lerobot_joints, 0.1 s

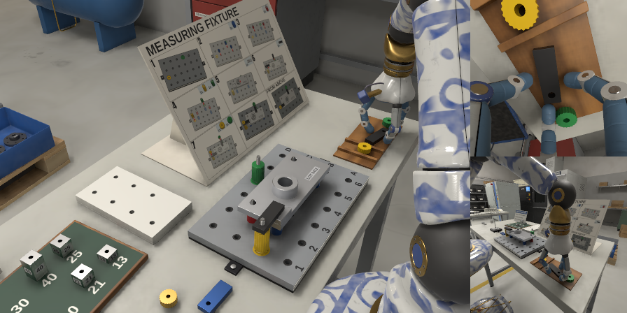R joints 55 38 -14 88 10 56 -17, 279 -468 20, 0 0 -100, 57 -82 -1, 43, tips 0 -29 146, 25 14 146, -26 15 146. Torso joints 472. Base. Camera 85 442 593, 45 -67 -60, -83 -55 -1
{"j1.pos": 55.1, "j2.pos": 38.0, "j3.pos": -14.1, "j4.pos": 88.0, "j5.pos": 10.4, "j6.pos": 55.6, "j7.pos": -17.3, "grip.pos": 30, "thumb_x.pos": 0.0, "thumb_y.pos": -29.2, "thumb_z.pos": 146.3, "index_x.pos": 25.4, "index_y.pos": 14.1, "index_z.pos": 146.3, "middle_x.pos": -25.9, "middle_y.pos": 15.0, "middle_z.pos": 146.1, "t1.pos": 471.8, "forward.pos": 0.0, "left.pos": 0.0, "turn_left.pos": 0.0}

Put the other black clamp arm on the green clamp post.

{"j1.pos": 55.1, "j2.pos": 38.0, "j3.pos": -14.1, "j4.pos": 88.0, "j5.pos": 10.4, "j6.pos": 55.6, "j7.pos": -17.3, "grip.pos": 25, "thumb_x.pos": 0.0, "thumb_y.pos": -25.2, "thumb_z.pos": 146.3, "index_x.pos": 21.4, "index_y.pos": 12.1, "index_z.pos": 146.3, "middle_x.pos": -22.9, "middle_y.pos": 13.0, "middle_z.pos": 146.1, "t1.pos": 471.9, "forward.pos": -0.1, "left.pos": -0.1, "turn_left.pos": 0.0}
